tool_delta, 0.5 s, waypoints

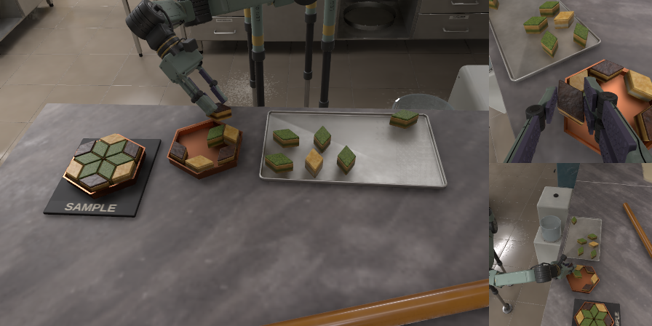R -117 586 774, 60 66 -46, -61 0 -79, 33. Camera 1541, -5 72 69, 100 7 0

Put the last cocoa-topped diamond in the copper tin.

R486516490500500499497
